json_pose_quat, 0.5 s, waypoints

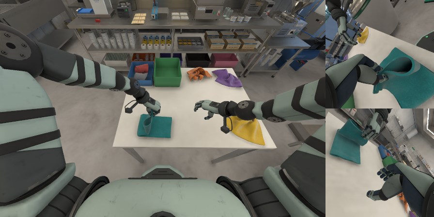R 412 -196 935, 13 12 -98, 69 70 18, 51, tips 13 7 104, 18 70 105, 3 71 105, -11 71 102. L 421 51 911, -1 11 -99, 8 99 11, 2, tips 12 -28 106, 16 -42 106, 4 -43 106, -10 -39 103. Base. Head 0 56. Camera 125 -1 1410, 56 0 -83, 0 -100 0
{"right": {"position": [0.412, -0.196, 0.935], "rotation": [0.037, 0.378, 0.921, 0.081], "gripper": 0.051, "thumb": [0.013, 0.007, 0.104], "index": [0.018, 0.070, 0.105], "middle": [0.003, 0.071, 0.105], "ring": [-0.011, 0.071, 0.102]}, "left": {"position": [0.421, 0.051, 0.911], "rotation": [0.005, -0.040, -0.998, -0.057], "gripper": 0.002, "thumb": [0.012, -0.028, 0.106], "index": [0.016, -0.042, 0.106], "middle": [0.004, -0.043, 0.106], "ring": [-0.010, -0.039, 0.103]}, "base": [0.000, 0.000, 0.000], "head": [0.000, 0.978]}

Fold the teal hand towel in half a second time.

{"right": {"position": [0.412, -0.198, 0.936], "thumb": [0.013, 0.008, 0.104], "index": [0.018, 0.071, 0.105], "ring": [-0.011, 0.072, 0.102]}, "left": {"position": [0.421, 0.044, 0.907], "rotation": [0.002, -0.040, -0.996, -0.078], "gripper": 0.000, "thumb": [0.015, -0.053, 0.096], "index": [0.016, -0.028, 0.100], "middle": [0.004, -0.036, 0.102], "ring": [-0.010, -0.039, 0.102]}}
